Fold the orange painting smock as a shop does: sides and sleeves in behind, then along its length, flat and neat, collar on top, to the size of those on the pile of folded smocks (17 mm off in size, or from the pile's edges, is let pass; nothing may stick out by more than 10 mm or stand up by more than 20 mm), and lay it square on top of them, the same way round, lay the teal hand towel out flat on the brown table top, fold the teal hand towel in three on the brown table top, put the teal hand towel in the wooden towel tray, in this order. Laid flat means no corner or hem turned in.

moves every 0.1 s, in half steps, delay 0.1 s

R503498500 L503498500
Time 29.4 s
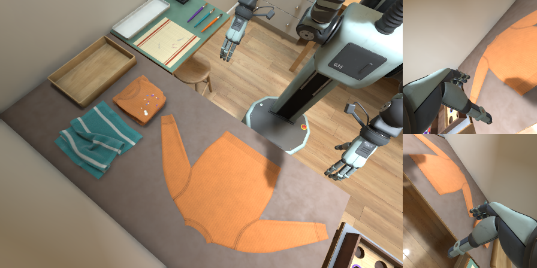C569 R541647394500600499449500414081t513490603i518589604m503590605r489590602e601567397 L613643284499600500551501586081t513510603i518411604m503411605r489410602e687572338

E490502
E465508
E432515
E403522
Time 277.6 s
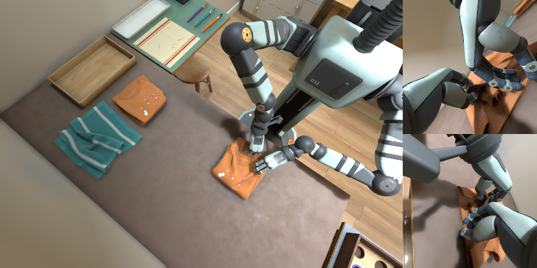C569 R572705314500600510497510401010t513528604i518551605m503550605r489551602e533606365 L574702291456587476576550541004t514463600i518449603m504446603r489445603e672665272

Rm500505501 Lt500494499i499506499m500503500r500503500
Lt500493498r500503500
Rm500504502r500503501 Li500508498m500503500r500503500
Lt501492497m500504499r500503500
Li500509497
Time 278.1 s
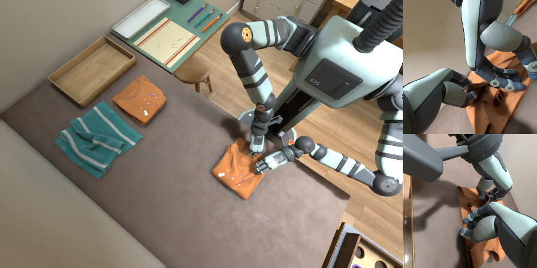C569 R572705314500600510497510401011t513528604i518551605m503551605r490551602e533606365 L574701290456586476576550542001t514463601i517449605m503449604r489451603e673665272

Ri500502501 Lt501491497m500504499r500502499
Li500509497
Li500510497r500502500
Lt500490496m500504499
Rm501503502r499502502 Lr500502500
Li499511496
Lm500504498
Rm500503501r500502501 Lt500489495r500501500
hold
Rr500502500
Ri500502500
L501496501
Rm499503501 L503492503
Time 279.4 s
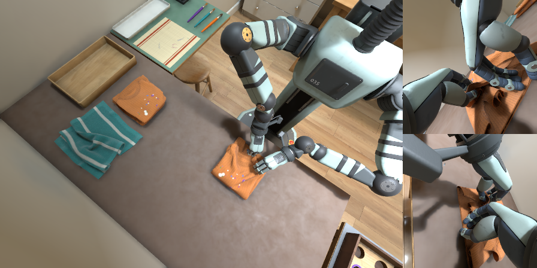C569 R572705314500600510497510401011t513528604i518551606m504551605r490551602e533606365 L574701290456586476576550542000t514462602i517449605m503451604r489454602e673665272

L503486503
L503484503
L507482504e507498499
L508480506e508500500
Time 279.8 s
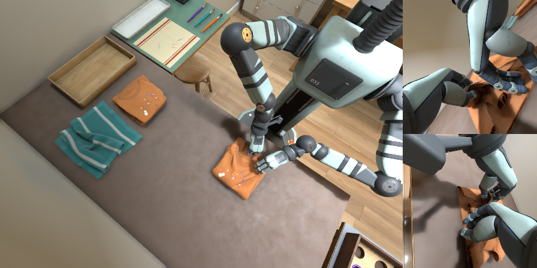C569 R572705314500600510497510401011t513528604i518551605m503551605r489551602e533606365 L574698291456587476576550542000t514462602i517449605m503451604r489454602e673663271

L513486507
L518494510
L521498510
Ri500502501 L520502511
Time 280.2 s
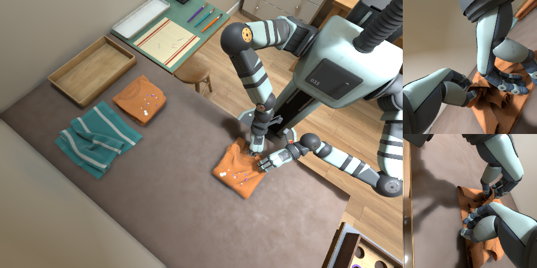C569 R572705314500600510497510401011t513528604i518551605m503551605r489551602e533606365 L577696292456587476576550542000t514462602i517449605m503451604r489454602e675663271

Rm500502502 L517506511
L514512511
L510516507
L506516503
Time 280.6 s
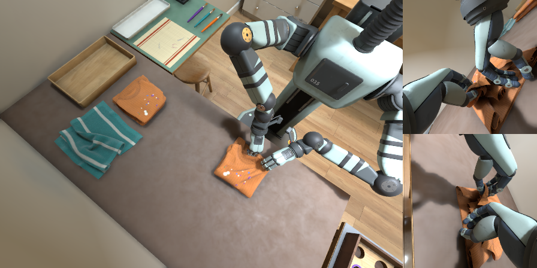C569 R572705314500600510497510401011t513528604i517551605m503551606r489551602e533606365 L580697294456587477576550541000t514462602i517449605m503451604r489454602e674665272

Rr500503501 L503512503
L501508504
hold
L501500501
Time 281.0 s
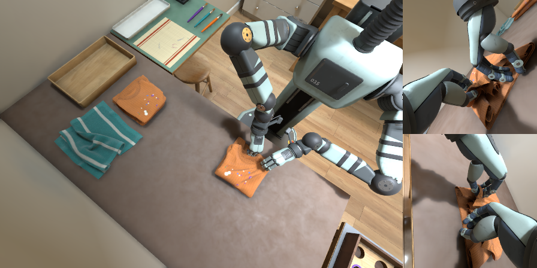C569 R572705314500600510497510401010t513528604i517551605m503550606r490551602e533606365 L581700294456587476576550541000t514462602i517449605m503451604r489454602e674666273

Rm501503501
hold
hold
Rm500503501r499502501
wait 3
Rm499503501
hold
hold
Ri501502500
Rr500502500
hold
hold
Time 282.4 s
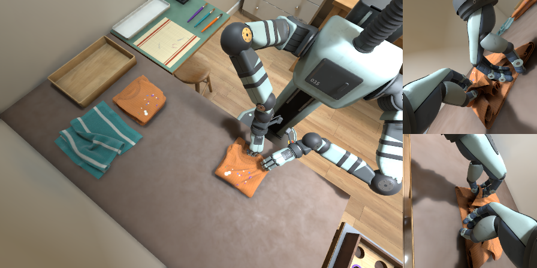C569 R572705314500600510497510401011t513528604i518551605m503551605r489551602e533606365 L581700294456587476576550541000t514462602i517449605m503451604r489454602e674666273

Rr500502501
hold
Ri500502501
Rm500502502
Rr500501501
hold
hold
Ri500502501m501503501
hold
hold
Ri499502500m500503501
Rr500502501
hold
hold
Rm499503501
hold
Ri501501501
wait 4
Ri500502500
hold
hold
Rm500502501
hold
Rm500502502
hold
hold
Ri501502501
hold
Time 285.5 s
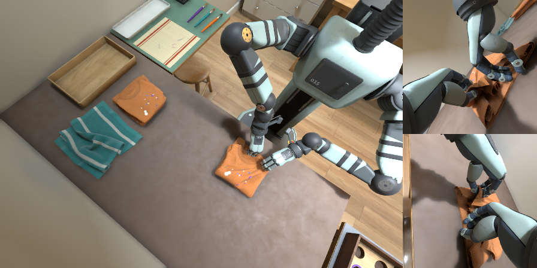C569 R572705314500600510497510401011t513528604i518551606m503551606r490551602e533606365 L581700294456587476576550541000t514462602i517449605m503451604r489454602e674666273

hold
hold
Ri500502500m500502501r499502500
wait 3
Rr500502501
Ri500502501
Rm501503501
hold
Ri499501501
hold
hold
Ri500502500m499502501
Rr500501501
hold
hold
Ri501502500
hold
Lt500490496
L501500504t500495499i500508498m501503500r500499500
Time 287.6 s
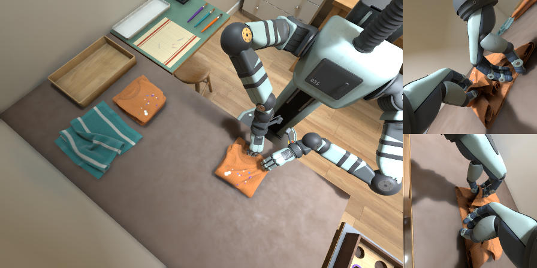C569 R572705314500600510497510401011t513528604i518551605m503551605r489551602e533606365 L581700294456587476576550541000t514462602i517449605m503451604r489454602e674666273

L503498506t499506502i500502500m501498501r500495500
Ri500501501 L504498507t499511502i500498500m500497500r500493500
Rm500503501 L504498507t498511502i500499500m500498500r500495500
L503498506t499511501i500495500m500495500r500494500
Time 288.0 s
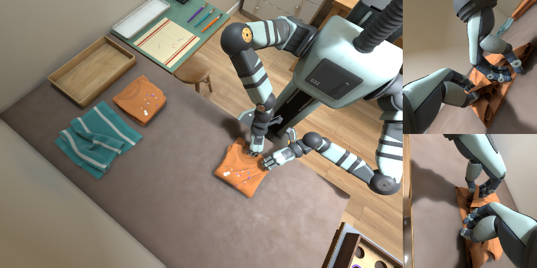C569 R572705314500600510497510401011t513528604i518551605m503551605r489551602e533606365 L582700295456587476576550541010t513471604i518448605m503448605r489448602e674667273

L503498506t500504500i500498500m500498500r500498500
L503498506t500505500i500495500m500495500r500496500
L504498507t500501500i500498500m500498500r500499500
Lt500504500i500495500m500495500r500495500
